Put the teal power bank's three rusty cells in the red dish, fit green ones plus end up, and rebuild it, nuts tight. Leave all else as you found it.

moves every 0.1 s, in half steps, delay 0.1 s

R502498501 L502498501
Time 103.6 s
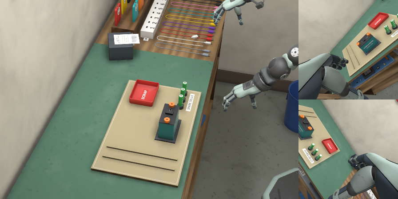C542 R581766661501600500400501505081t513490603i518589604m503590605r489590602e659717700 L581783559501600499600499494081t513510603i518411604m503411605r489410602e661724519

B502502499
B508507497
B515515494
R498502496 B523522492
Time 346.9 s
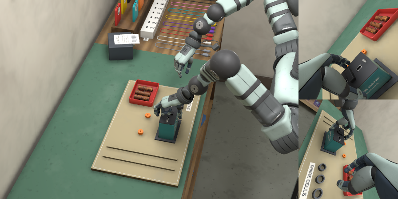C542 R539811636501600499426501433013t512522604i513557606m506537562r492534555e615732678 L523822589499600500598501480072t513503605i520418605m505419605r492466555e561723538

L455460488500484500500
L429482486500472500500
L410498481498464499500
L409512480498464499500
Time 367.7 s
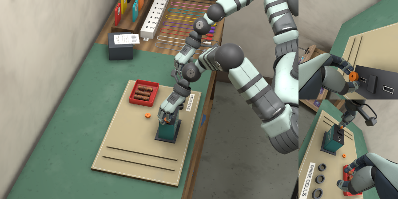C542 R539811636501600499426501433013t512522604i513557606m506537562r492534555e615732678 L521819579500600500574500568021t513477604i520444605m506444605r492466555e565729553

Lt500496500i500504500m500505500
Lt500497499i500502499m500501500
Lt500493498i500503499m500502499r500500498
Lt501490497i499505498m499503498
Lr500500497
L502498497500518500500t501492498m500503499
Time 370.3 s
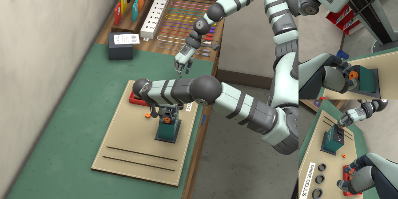C542 R539811636501600499426501433013t512522604i513557606m506537562r492534555e615732678 L521819579500600501404500472015t513474604i520446606m506447605r492464546e546744533

L502502497500608500500
L502500497500608500500e521528575
L502500497499608502500
L502500497499596502500
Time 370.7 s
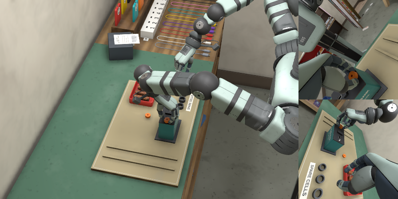C542 R539811636501600499426501433013t512522604i513557606m506537562r492534555e615732678 L521819579500600501413500550015t513474604i520447606m506446605r492464546e550749549

L502500497499574502500
L502500497500544500500
L502500497500518500500
hold
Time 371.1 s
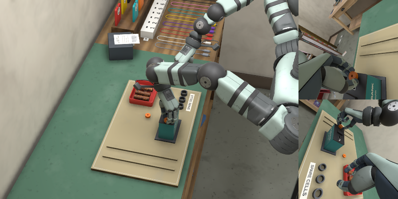C542 R539811636501600499426501433013t512522604i513557606m506537562r492534555e615732678 L521819579500600500445500584015t513474604i520447606m506447605r492464546e554749556

Lt500491498m499504499
Lt500490497m499505498
Lt500495499i500503499m500502499
Lt501500500i500499500m501500500
L501500498500496500500m501499500
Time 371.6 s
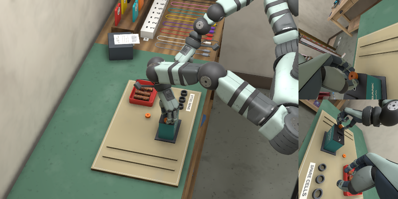C542 R539811636501600499426501433013t512522604i513557606m506537562r492534555e615732678 L521819579500600500445500584017t513475604i520446606m506446605r492464546e554749556

L499500497500490500500t500501500i500499500m500499500
L500500496502476501500i500499500m500499500
L500498496502458501500t500502500i500499500m500498500
L502498497500434500500t500505500i500496500m500495500
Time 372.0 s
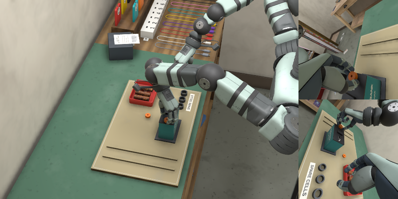C542 R539811636501600499426501433013t512522604i513557606m506537562r492534555e615732678 L521819579500600500431500573020t512476604i520444606m506444605r492464546e552749553

L502500497501410498500t500504500
L502500497501398498500i500496500r500501501
L502498497500394500500m500499500r500501504
L502496497500394500500t500501500i500499500m500501500r500501504
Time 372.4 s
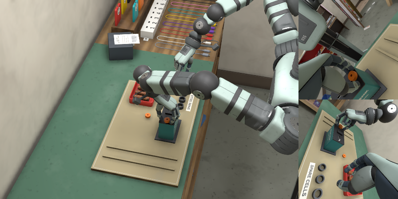C542 R539811636502600499426501433013t512522604i513557606m506537562r492534555e615732678 L521820579500600500400500509028t512480604i520440606m506440605r492465548e546747539

L502496497502394501500m500501500r500501505
L503498495502392501500r500501505
L504498498501392498500r500501504
L504498498503394499500r500500503
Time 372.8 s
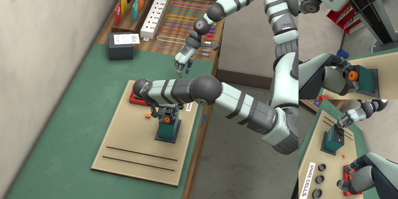C542 R539811636501600499426501433013t512522604i513557606m506537562r492534555e615732678 L521820579500600499425500434028t512481604i520440606m506441605r492466554e547737522

L502498497502394501500
L502498497500392500500e522466438
L501498498501392498500
L501498498503394499500
